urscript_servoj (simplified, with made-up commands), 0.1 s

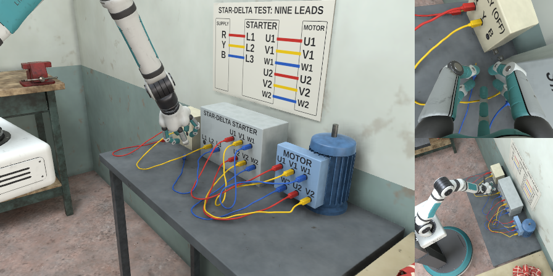R joints -8 40 109 -55 -11 150, 693 124 97, 56 23 -80, 13 -97 -18, 37, tips 0 -27 146, 25 -8 147, 16 21 146, -16 21 147, -26 -8 146. Torso joints 718. Base. Camera -56 -674 493, 69 63 -35, 68 -74 0
servoj([-0.1331, 0.7066, 1.9095, -0.9516, -0.1885, 2.6206])
rq_move(195)
set_thumb([0.000, -0.027, 0.146])
set_index([0.025, -0.008, 0.147])
set_middle([0.016, 0.021, 0.146])
set_ring([-0.016, 0.021, 0.147])
set_little([-0.026, -0.008, 0.146])
set_torso([0.718])
set_base([0.000, 0.000, 0.0000])

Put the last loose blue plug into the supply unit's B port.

servoj([-0.1046, 0.7707, 1.8610, -1.2219, -0.2720, 2.7397])
rq_move(194)
set_index([0.026, -0.008, 0.147])
set_ring([-0.016, 0.022, 0.147])
set_little([-0.025, -0.008, 0.146])
set_base([0.000, 0.000, 0.0001])
